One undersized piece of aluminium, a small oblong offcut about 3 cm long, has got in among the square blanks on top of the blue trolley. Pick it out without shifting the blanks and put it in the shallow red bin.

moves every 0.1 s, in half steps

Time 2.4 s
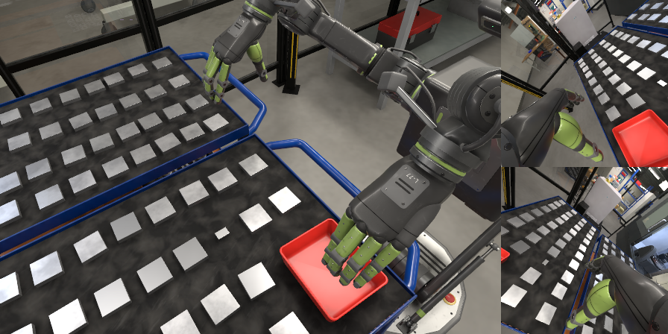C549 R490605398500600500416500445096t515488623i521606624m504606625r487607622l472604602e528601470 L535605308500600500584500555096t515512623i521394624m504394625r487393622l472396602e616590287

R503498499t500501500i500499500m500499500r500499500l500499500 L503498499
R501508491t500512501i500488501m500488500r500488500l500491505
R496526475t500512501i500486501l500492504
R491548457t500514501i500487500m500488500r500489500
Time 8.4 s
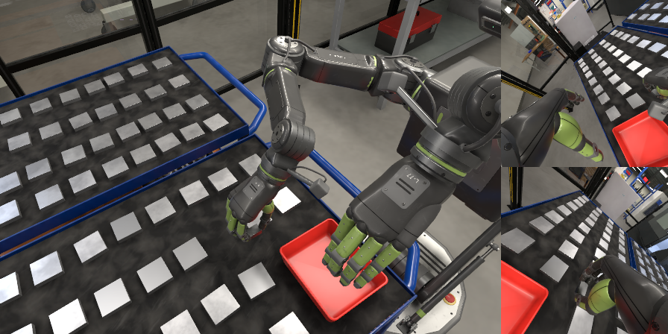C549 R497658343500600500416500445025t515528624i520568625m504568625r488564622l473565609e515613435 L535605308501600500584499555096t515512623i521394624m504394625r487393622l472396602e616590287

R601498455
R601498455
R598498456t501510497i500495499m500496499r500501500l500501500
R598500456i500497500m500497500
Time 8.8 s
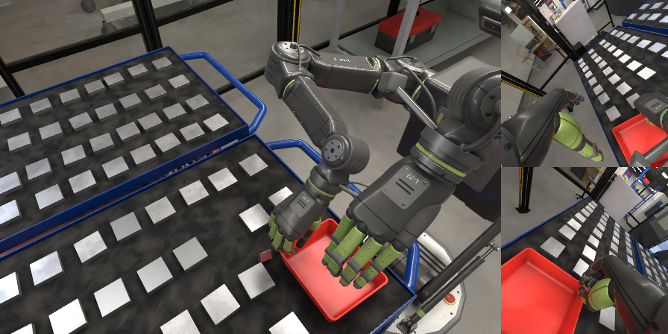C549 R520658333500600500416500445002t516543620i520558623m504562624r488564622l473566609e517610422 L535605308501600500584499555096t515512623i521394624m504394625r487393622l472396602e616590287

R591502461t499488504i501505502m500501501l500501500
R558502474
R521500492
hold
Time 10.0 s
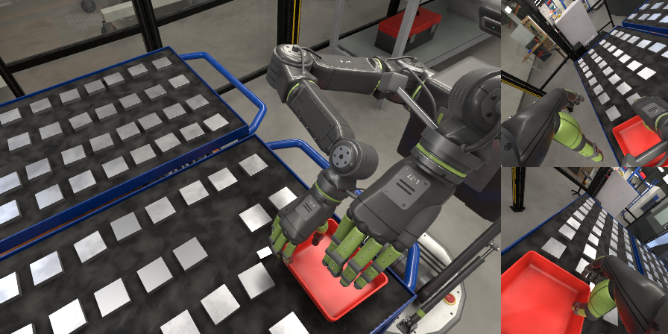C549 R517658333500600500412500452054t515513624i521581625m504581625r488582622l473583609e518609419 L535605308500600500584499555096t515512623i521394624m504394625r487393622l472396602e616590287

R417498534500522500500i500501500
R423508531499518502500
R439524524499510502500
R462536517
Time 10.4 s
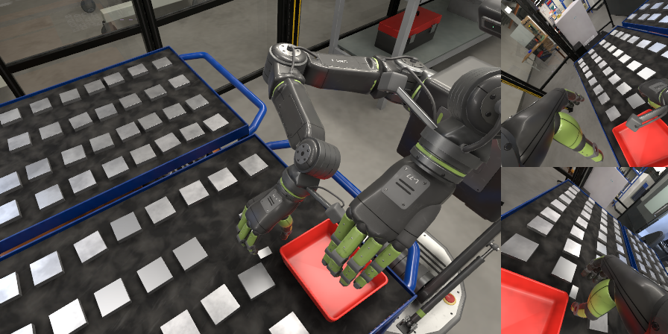C549 R501662339500600500407500462055t515512624i521582625m504582625r488582622l473584609e516612425 L535605308500600500584499555096t515512623i521394624m504394625r487393622l472396602e616590287

R486538508
R498528503
R503512499
R503502499
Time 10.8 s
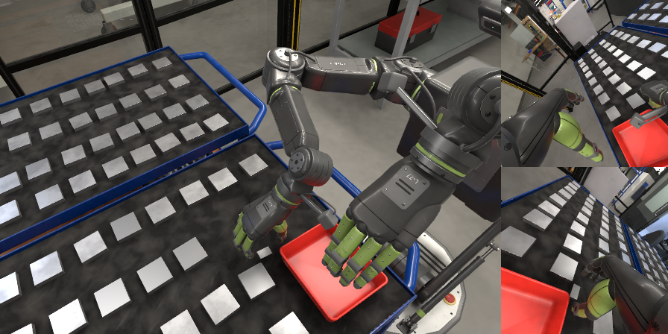C549 R500668339500600500407500462055t515512624i521582625m504582625r488582622l473584609e515615426 L535605308501600500584499555096t515512623i521394624m504394625r487393622l472396602e616590287

hold
hold
hold
R502514501t500505500i500495500m500495500r500495500l500496500
R503530499
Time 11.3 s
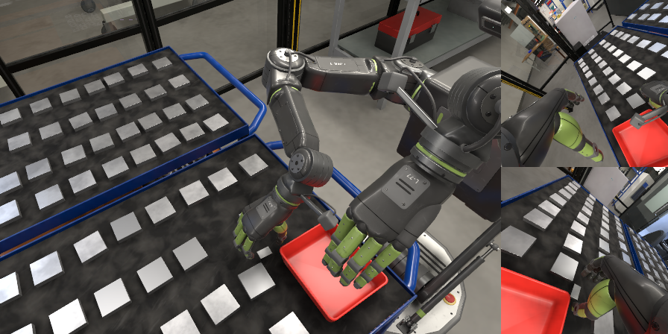C549 R500669339500600500407500462053t515513625i521581625m504580625r488581622l473583609e515616426 L535605308500600500584499555096t515512623i521394624m504394625r487393622l472396602e616590287

R502534501503498499500t500502500i500499500m500500501l500496500
R502530501t500507499i500497500m500499500
R503518499t500503500i500498500
R503506499t500509499i500494500m500496499
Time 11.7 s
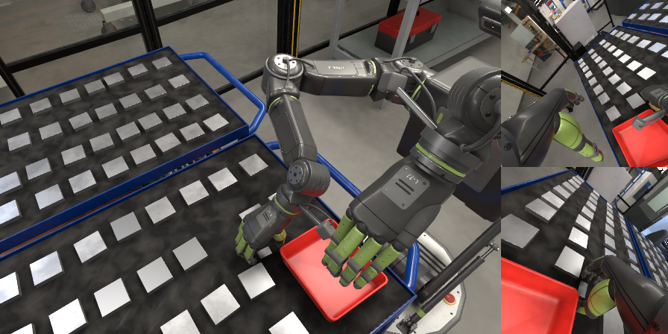C549 R500676339500600501408501461043t515519624i521576625m504578625r488578622l473579609e515619425 L535605308501600500584499555096t515512623i521394624m504394625r487393622l472396602e616590287

R502500501t500498500i500501500m500499500
Ri500501500
hold
R502500501
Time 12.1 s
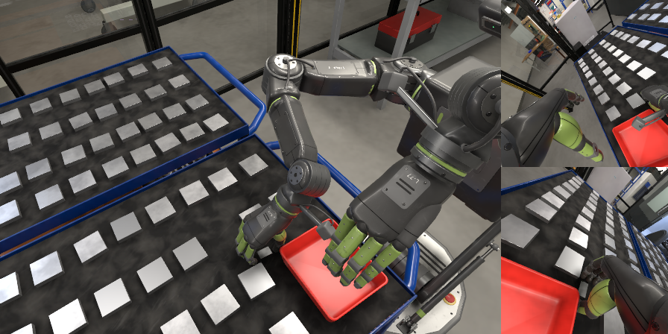C549 R500676339500600501408500461042t515518624i521576625m504576625r488578622l473579609e515619426 L535605308500600500584499555096t515512623i521394624m504394625r487393622l472396602e616590287

Rt500505500i500495500m500494500r500494500l500495500
Rt500512500i500489500m500488500r500488500l500489500
Ri500489500r500488500l500489500
R503500502500500500500t500503500i500496500m500500499r500495500l500495500
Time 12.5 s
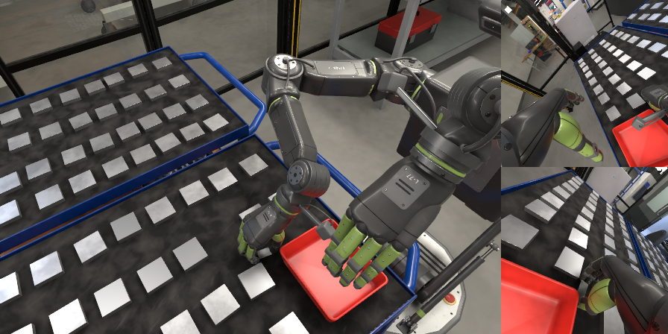C549 R500676339500600501408500461028t515526624i521569626m504568626r488567622l472569610e515619426 L535605308501600500584499555096t515512623i521394624m504394625r487393622l472396602e616590287

Rt500508498i500497499m500500499r500499500l500498500
Rt501514496i499494498m500497498
Rm500495499
R502500501t501513497i499490498m500493499r500498500l500498500
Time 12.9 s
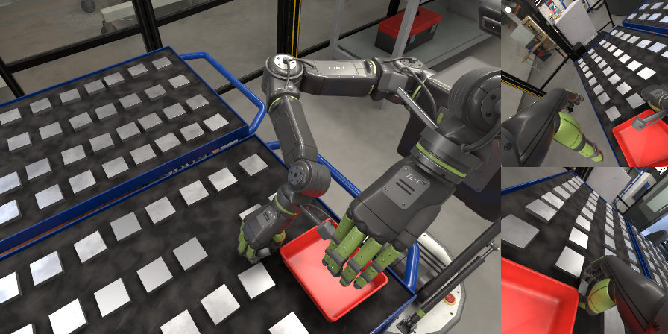C549 R500676339500600500408500461026t516529624i521570625m504569625r488566622l472568610e515619426 L535605308501600500584499555096t515512623i521394624m504394625r487393622l472396602e616590287

hold
Ri500490498m501493498r500498500l500498500
Rt500514496r500498500
R502498501
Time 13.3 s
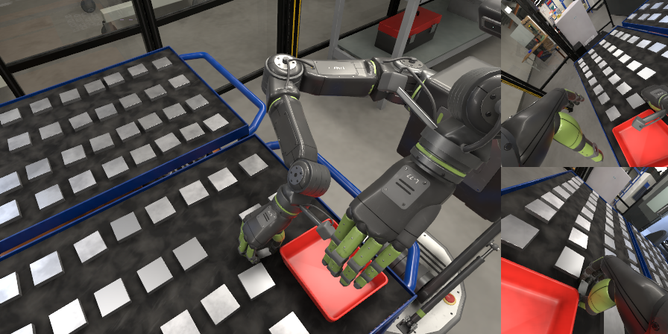C549 R500676339500600500408500461025t516528624i521569625m504568625r488563622l472565610e515619426 L535605308501600500584499555096t515512623i521394624m504394625r487393622l472396602e616590287

R502480501
R504456500
R508426498
R518412492
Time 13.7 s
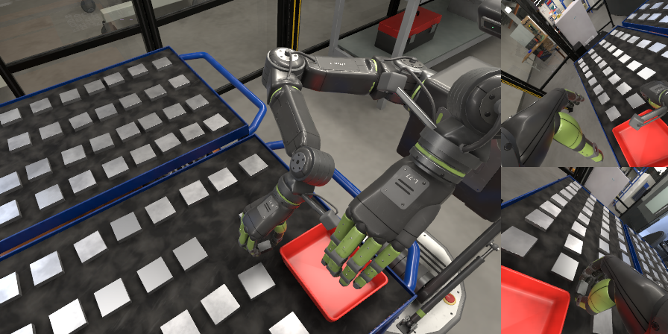C549 R501664339500600500408500461025t515528624i521568625m504568625r488562622l472565610e515615426 L535605308501600500584499555096t515512623i521394624m504394625r487393622l472396602e616590287

R550436479500496500500
R583470466500492500500
R599490459500492500500
R601496460500492500500
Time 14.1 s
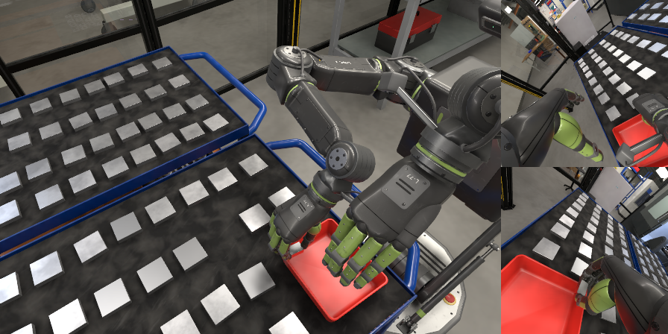C549 R519658331500600500410500457025t515528624i521568625m504568625r488562622l472565610e518610418 L535605308501600500584499555096t515512623i521394624m504394625r487393622l472396602e616590287

R594498463500492500500
R584502469
R561512476e517494456
R536522487
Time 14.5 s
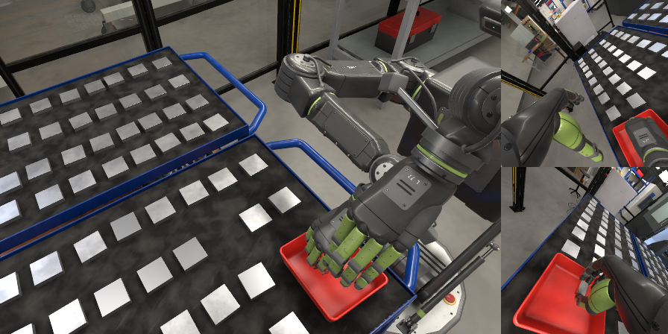C549 R535660325499600500411500454025t515528624i521568625m504568625r488562622l472565610e522608406 L535605307500600500584499555096t515512623i521394624m504394625r487393622l472396602e616590287

R516516496499498497500
R506506501
hold
hold
hold
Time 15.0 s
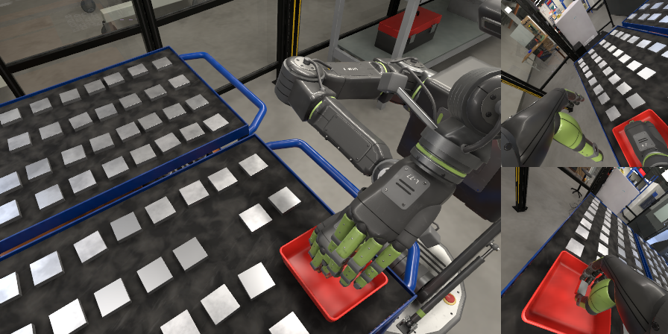C549 R536662325501600500412501453025t515528624i521568625m504568625r488562622l472565610e522609405 L535605308500600500584499555096t515512623i521394624m504394625r487393622l472396602e616590287

hold
hold
R499498502
hold
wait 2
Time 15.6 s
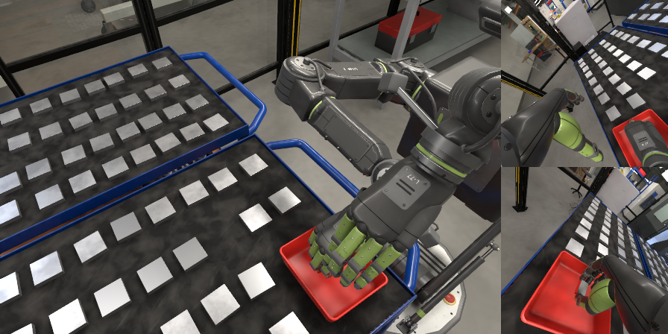C549 R536662325501600500412501453025t515528624i521568625m504568625r488562622l472565610e522609405 L535605308500600500584499555096t515512623i521394624m504394625r487393622l472396602e616590287

R501518503
R501538503
R501546503
R502540501
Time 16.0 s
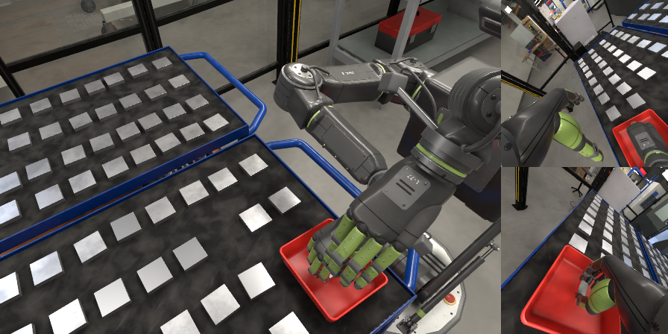C549 R536671325501600500412501453025t515528624i521568625m504568625r488562622l472565610e522612404 L535605308500600500584499555096t515512623i521394624m504394625r487393622l472396602e616590287

R503532502
R503520502
R502508501
hold
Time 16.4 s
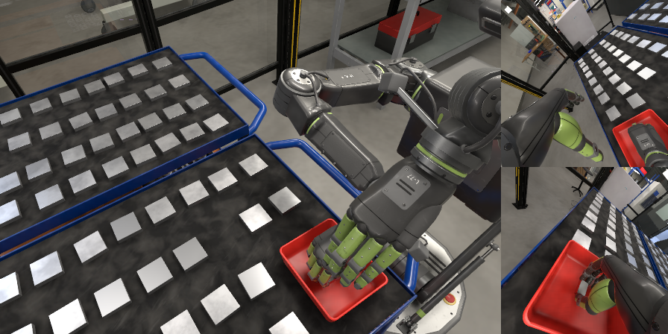C549 R536675325501600500412500453025t515528624i521568625m504568625r488562622l472565610e521615404 L535605308500600500584499555096t515512623i521394624m504394625r487393622l472396602e616590287

R501498503
hold
Rt501511497i500494498m500495498
Rt500504499i500498499m500498499
R502496501t500499500i500501500m500501500r500501500l500501500
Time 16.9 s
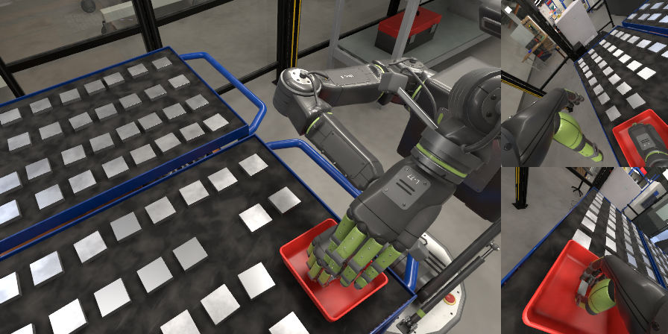C549 R536675325501600500412501453026t515527624i521569625m504569625r488562622l472565610e521615404 L535605308500600500584499555096t515512623i521394624m504394625r487393622l472396602e616590287

R502494501t500497500i500503500m500503500r500504500l500504500
R502492501t500495500i500505500m500505500r500506500l500506500
R499478502t500482500i500516500m500516500r500517500l500520500
R499458502t500485500i500513500m500513500
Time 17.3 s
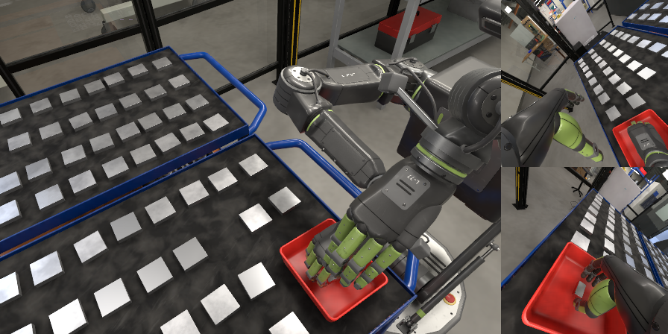C549 R536672325501600500412500453042t515520624i521577625m504577625r488571622l472575610e521614404 L535605308500600500584499555096t515512623i521394624m504394625r487393622l472396602e616590287

R500428504r500512500
R500408512r500507499
R498412538
R496430570
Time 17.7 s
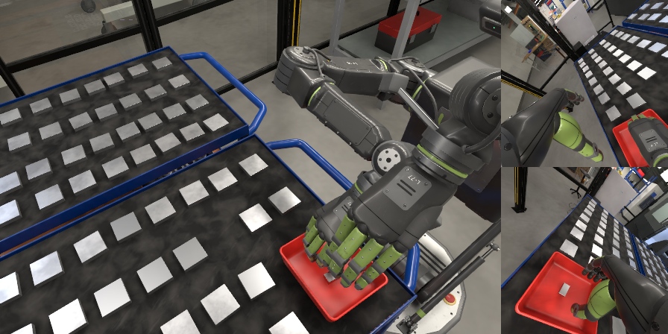C549 R536655328501600500411501453060t515510624i521585625m504585625r488584621l472586610e522605409 L535605307500600500584499555096t515512623i521394624m504394625r487393622l472396602e616590287

R492452588
R491468590
R494480573502500501500
R497486552
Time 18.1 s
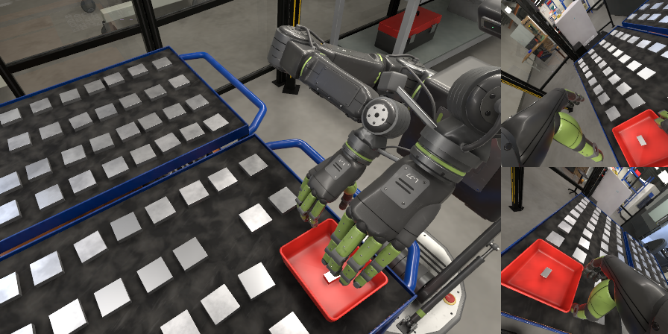C549 R533647348500600500412500453060t515509624i521585625m504585625r487585621l472586610e519602426 L535605308500600500584499555096t515512623i521394624m504394625r487393622l472396602e616590287

R500492528
hold
hold
hold
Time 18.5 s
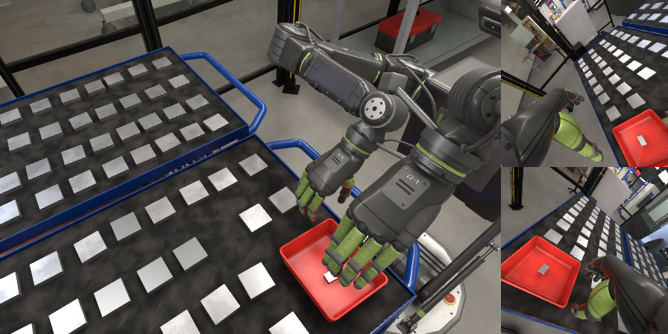C549 R533647350500600500412500453060t515509624i521585625m504585625r487585621l472586610e519602430 L535605308501600500584499555096t515512623i521394624m504394625r487393622l472396602e616590287

hold
hold
hold
hold
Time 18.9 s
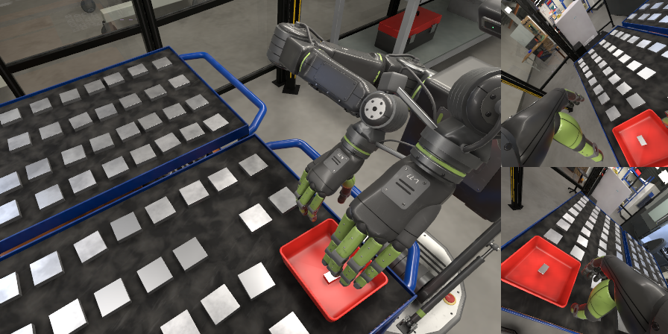C549 R533647350500600500412500453060t515509624i521585625m504585625r487585621l472586610e519602430 L535605308501600500584499555096t515512623i521394624m504394625r487393622l472396602e616590287

hold
hold
hold
hold
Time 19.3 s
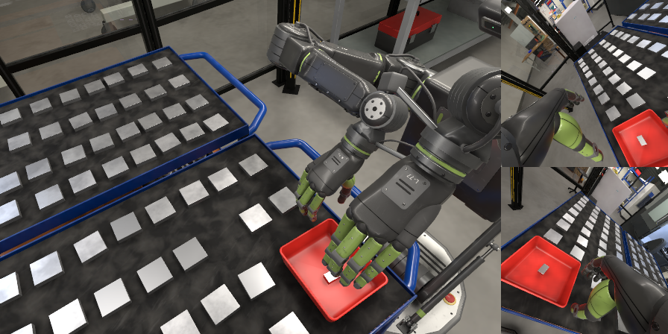C549 R533647350500600500412500453060t515509624i521585625m504585625r487585621l472586610e519602430 L535605308501600500584499555096t515512623i521394624m504394625r487393622l472396602e616590287

done
